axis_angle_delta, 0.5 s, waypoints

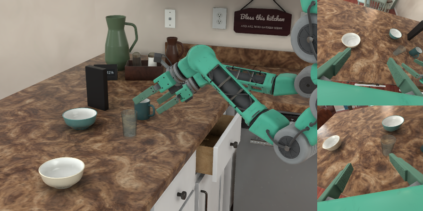R 601 -210 177, 77 30 -57, 36 -93 0, 104. L 538 74 319, 80 -8 -60, -10 -100 0, 104. Base. Camera -42 1375 798, 36 -87 -34, -93 -38 -1

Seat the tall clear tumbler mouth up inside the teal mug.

right position: 0.0 0.0 0.0
left position: 0.0 0.0 0.0
base: 5.1 -2.9 0.0
